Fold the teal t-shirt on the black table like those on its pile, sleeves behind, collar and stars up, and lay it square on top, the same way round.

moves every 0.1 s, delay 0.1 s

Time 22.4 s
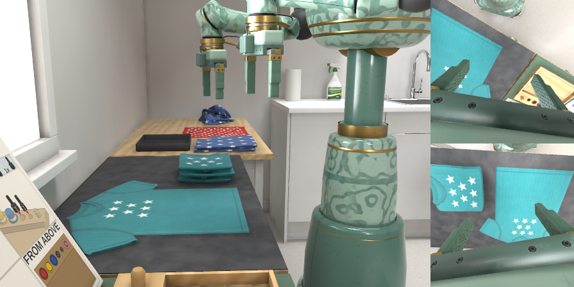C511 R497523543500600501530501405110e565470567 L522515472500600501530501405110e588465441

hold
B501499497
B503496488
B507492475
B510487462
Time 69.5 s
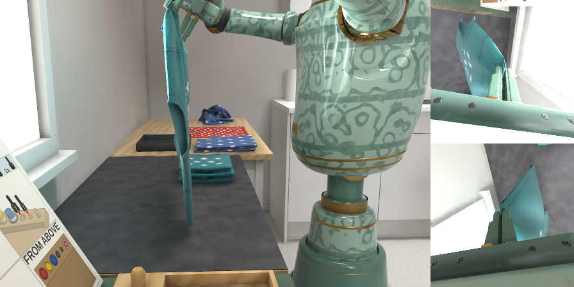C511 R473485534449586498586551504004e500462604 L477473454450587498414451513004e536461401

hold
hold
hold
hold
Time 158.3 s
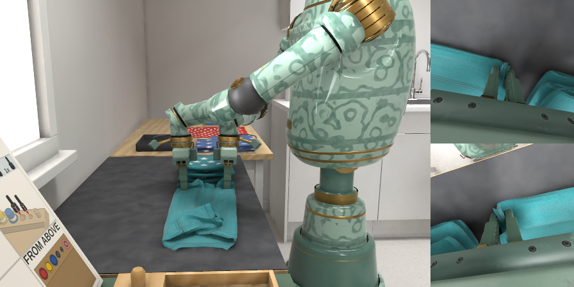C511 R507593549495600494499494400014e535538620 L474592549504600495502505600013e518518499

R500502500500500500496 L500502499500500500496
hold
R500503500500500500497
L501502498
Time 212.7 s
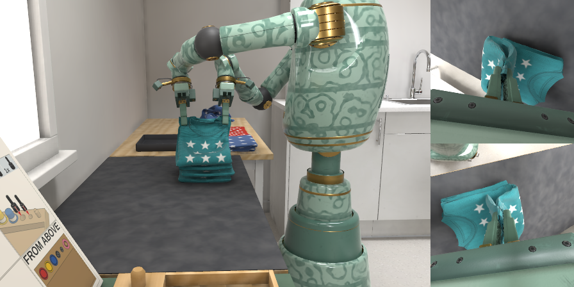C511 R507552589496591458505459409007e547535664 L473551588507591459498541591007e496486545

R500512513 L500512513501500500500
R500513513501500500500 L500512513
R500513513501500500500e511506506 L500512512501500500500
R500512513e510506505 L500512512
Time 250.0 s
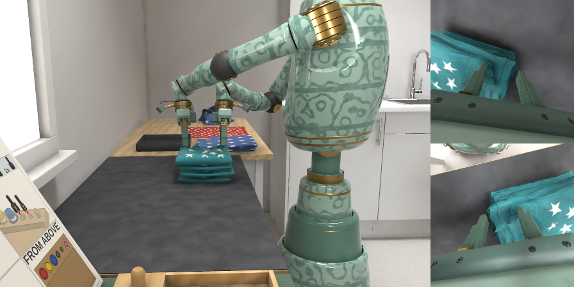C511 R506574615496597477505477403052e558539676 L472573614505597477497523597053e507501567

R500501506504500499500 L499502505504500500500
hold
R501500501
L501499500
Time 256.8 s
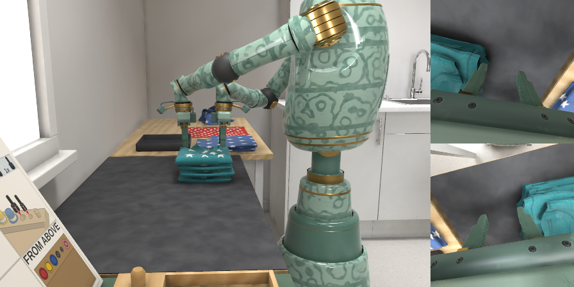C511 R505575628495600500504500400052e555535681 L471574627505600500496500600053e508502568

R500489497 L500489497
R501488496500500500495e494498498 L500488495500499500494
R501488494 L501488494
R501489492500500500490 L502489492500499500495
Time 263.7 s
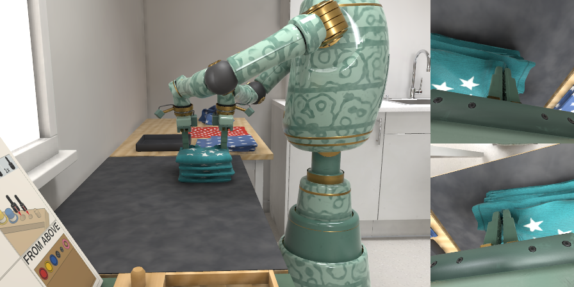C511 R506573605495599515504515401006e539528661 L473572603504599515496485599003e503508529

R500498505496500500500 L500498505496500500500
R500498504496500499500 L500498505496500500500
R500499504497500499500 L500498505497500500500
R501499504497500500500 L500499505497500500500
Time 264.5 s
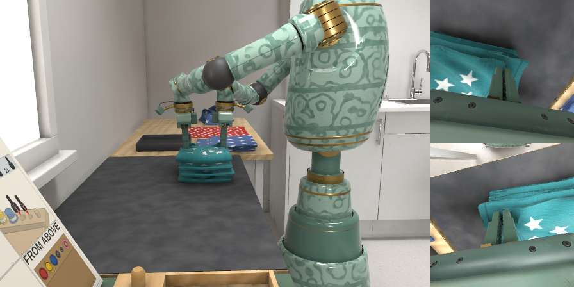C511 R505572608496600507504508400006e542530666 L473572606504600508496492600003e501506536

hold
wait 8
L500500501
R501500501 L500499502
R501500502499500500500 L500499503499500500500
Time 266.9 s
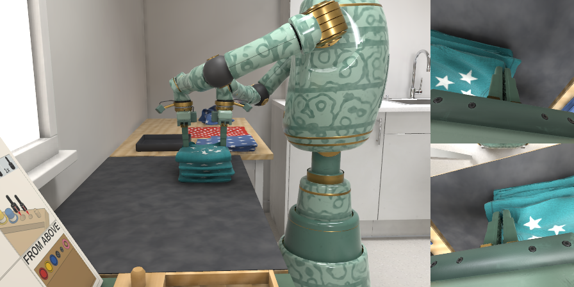C511 R505572611496600502504502400006e544531671 L472571610505600502496498600003e502504544

hold
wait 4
R501500499 L500500499
R501500498501500500500 L500500498501500500500
R501501497502500500500 L500500497502500500500
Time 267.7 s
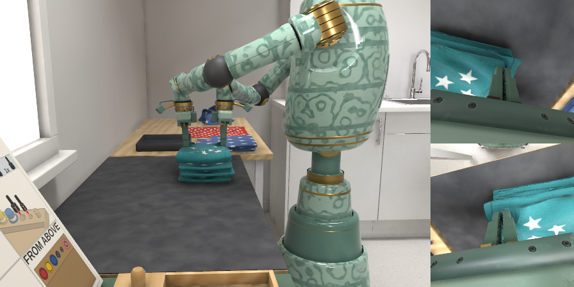C511 R506572611496600502504502400006e544531670 L473572610505600503496497600003e502505544

R500500497502500501500 L500500496502500501500
R501500497502500501500 L501500497502500501500
R501500497502500500500 L501500497502500500500e498498492
R501501496502500500500 L500500496502500500500
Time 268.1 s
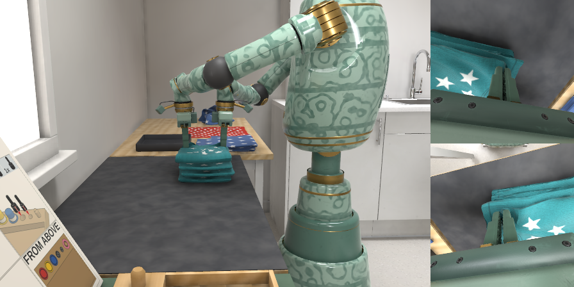C511 R506573609495600505504506400006e543530668 L473572608504600506496494600003e501505540

R501501496502500500500 L500500496502499500500
R501500497502500500500 L500500497502499500500
R501500498502500500500
L500500499
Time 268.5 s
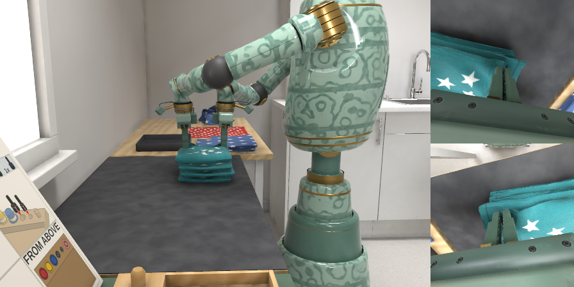C511 R506573608495600508504509400006e542530666 L472572607504600509495492600003e501505538

hold
hold
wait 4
L501500502501501500510
R501499502501500500513 L501500503502501500516
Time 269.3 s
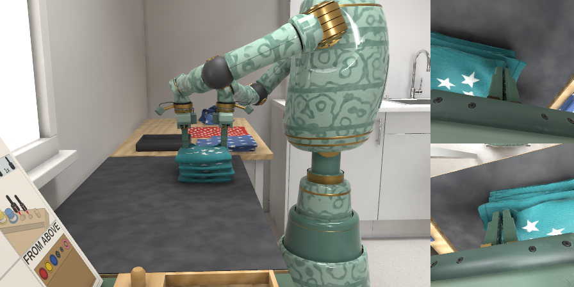C511 R506573608495600509504509400006e542530666 L472572607504600509496491600013e501505538

R500499504 L500499504
R500498505501500500521 L500499505501500500511
R500499506501500500500 L500499507501500500500
R500499507501500500510 L500499507501500500510
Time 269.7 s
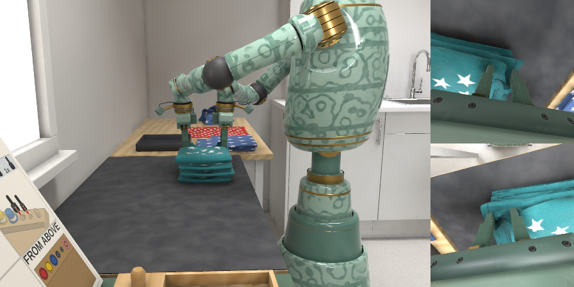C511 R506573610495599510504510401029e541529668 L472572609504599511496489599030e501505539

R500499507501500500500e502501503 L500498507501500500500
R500498506501500500507 L500498506502500500507
R501499505502500500500 L500499506
R501499505502500500504 L500499505501500500504
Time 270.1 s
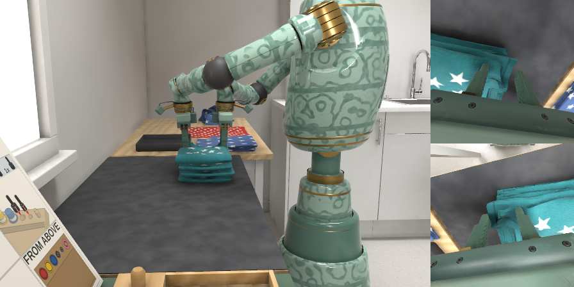C511 R506572612495599511504512401046e542529669 L472572612504599513496487599047e502505541

R501499504 L501499505501500500500
R500499503501500500500
R500499502 L501499501501500501500
L500499500
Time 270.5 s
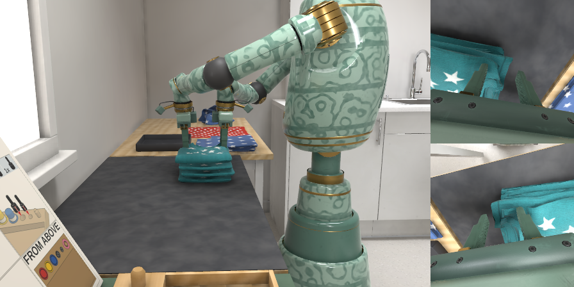C511 R506572614495599513504514401050e541529670 L472571613504599514496486599051e502506541

L500500500
hold
hold
hold
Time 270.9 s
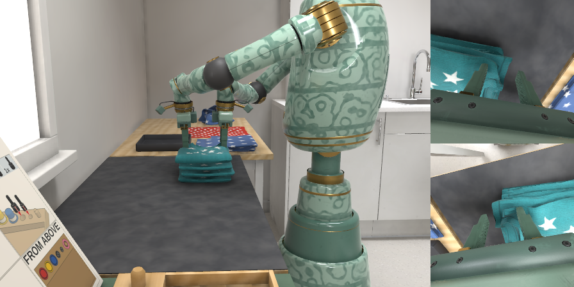C511 R506572614495599514504514401050e541529670 L472571613503599514496486599051e502506541

R500500501
R501501502499501500500 L500500501499500500500
R501501502 L500500502
R501501503499500500500 L499500503499500500500
R501501503499500500500 L499501503499500500500
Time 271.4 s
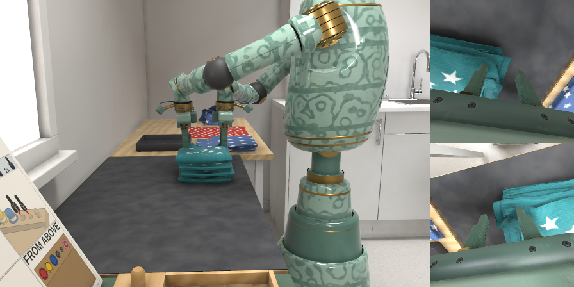C511 R506572615495599513503513401050e542529671 L472572614504599513496487599051e502505543

R501501504499500500500 L499501504498500500500
R501501504499500500500 L499501504
R501501505498500500500 L499500504498500500500
R501501505498500500500 L499501505
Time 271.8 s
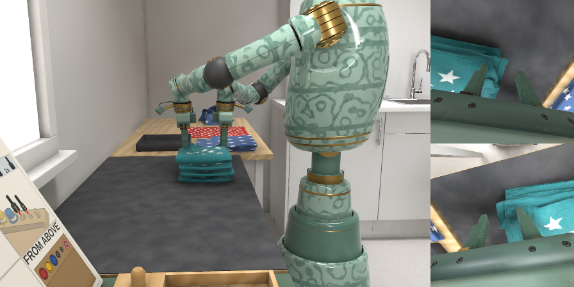C511 R506573617495599511503511401050e544530673 L471572616504599511496489599051e502505546

R501501506498500500500 L499501505498500500500
R501501506498500500500 L499501505498500500500
R502501506498500500500 L499500505498500500500
R501501506498500500500 L499501505498500500500
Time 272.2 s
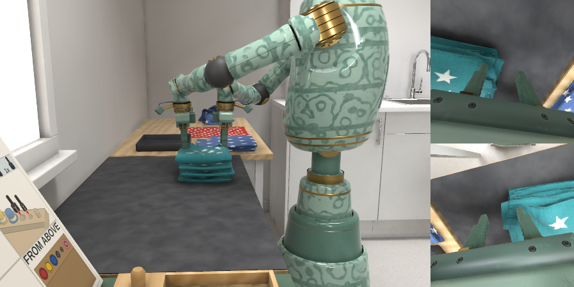C511 R506574619495600508503508400050e546530676 L471573618504600508496492600051e503505551

R501501506498500500500 L499501505
R501501505 L499501505499500500500
R501501504499500500500 L499500504499500500500
hold
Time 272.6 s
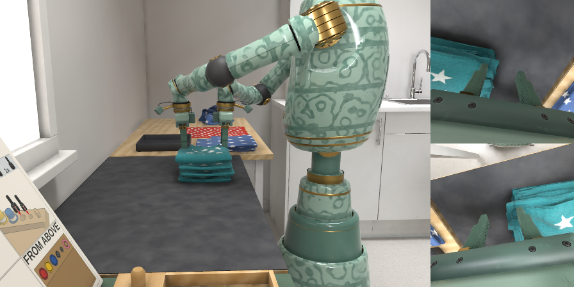C511 R506574621495600505503506400050e547531678 L470573620505600506496494600051e504504555

hold
L500500500
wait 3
R501498501 L501497501
R501495502 L500495501
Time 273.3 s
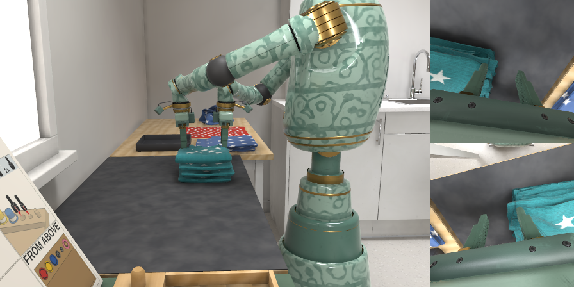C511 R507574622495600505503505400050e548531679 L470573620505600506496494600051e504504556

R500493502 L500493502
R500491502 L500491502
R500489501 L501489502
R500487501500500500510e496495502 L500487501500500500509
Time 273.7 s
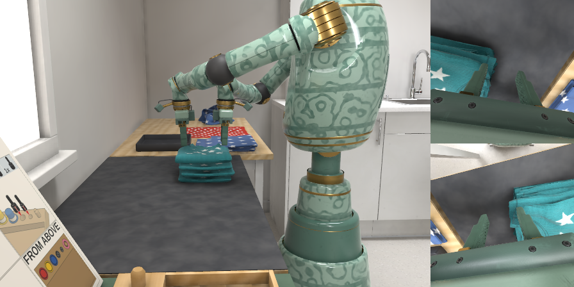C511 R507571622495600505503505400050e546529680 L470570621505600506496494600051e503502555

R501485500 L500484500
R501483499500500500520 L500482500500500500510
R501479498 L500480497
R502476495500500499510 L500477494499500500510
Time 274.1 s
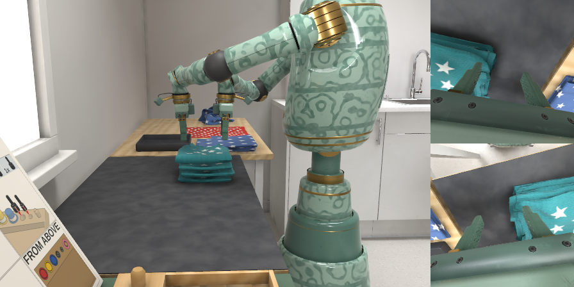C511 R507563622495600505503505400070e542525681 L470563621504600506496494600070e501499554

R503472491 L500473488
R504469486500500500510 L500470484500500500510
R504467483 L500469479
R505468482500499500510 L500470477500499500510
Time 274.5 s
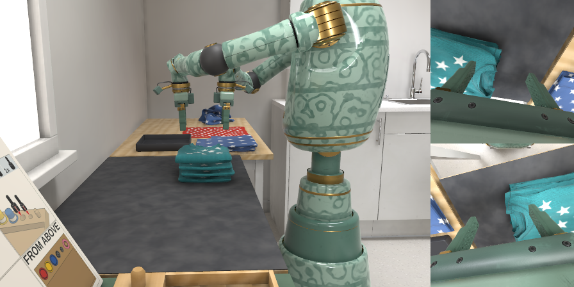C511 R508553618495600505503505400090e533514681 L470552616504600505496495600090e498494545

R505472483500499499500 L500473477
R506476484499500498510 L500476478499500500510
R506479485 L500479478498500500500
R506481485498500498500e490486489 L500481477497500501500
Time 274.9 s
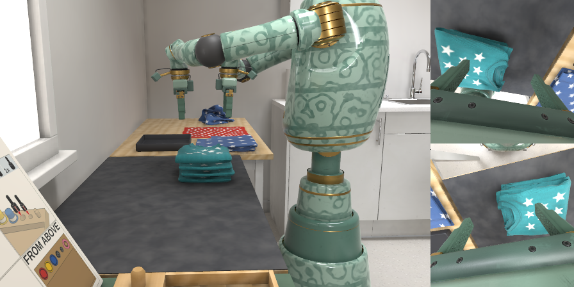C511 R510542611496600504504504400110e526503677 L470541606503600505496495600110e496488535

R505483485e492489489 L501483476
R505485485498500498500e493490489 L502485476498500501500
R506487486 L501487477498500501500
R505489487498500499500 L501490479498500501500
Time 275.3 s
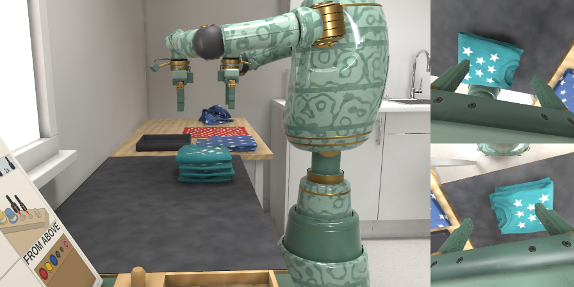C511 R512535605499600502504502400110e522498672 L470535596501600502496498600110e495483527

R505491489498500499500 L501491481
R504493490 L501492483499500500500
R503496494 L501496490499500500500
L501499496
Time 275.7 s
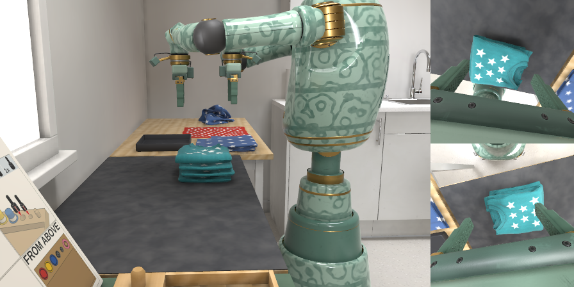C511 R513531600499600500504500400110e521496669 L470531589500600500496500600110e496481521

hold
hold
hold
hold
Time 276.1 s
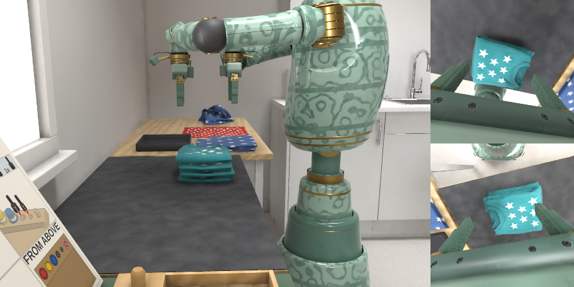C511 R514531600500600500504500400110e521496669 L470531588500600500496500600110e496481521

hold
hold
hold
hold
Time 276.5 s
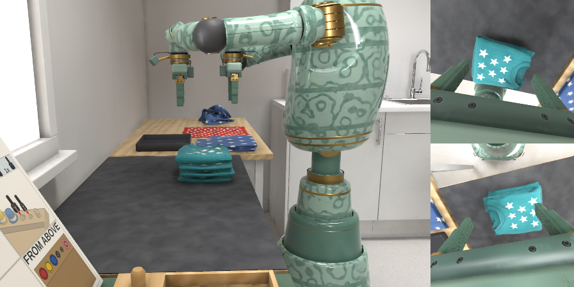C511 R514531600500600500504500400110e521496669 L470531588500600500496500600110e496481521

hold
hold
hold
hold
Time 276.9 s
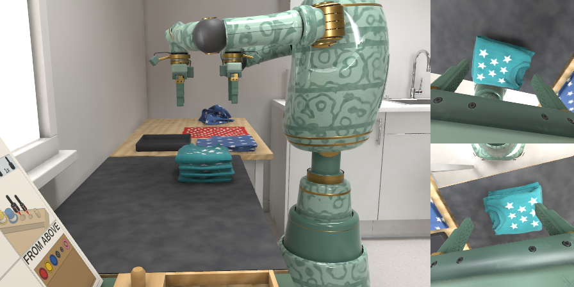C511 R514531600500600500504500400110e521496669 L470531588500600500496500600110e496481521

hold
hold
hold
hold
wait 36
done
